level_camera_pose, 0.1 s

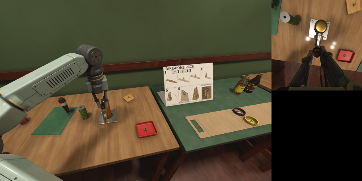R -170 370 386, 0 100 0, 94 0 35, 20. Base. Camera 1362, 0 60 80, 100 0 0
R458592346500600500594500535020 B500500500

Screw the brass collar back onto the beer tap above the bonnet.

R458593347500600500599500490000
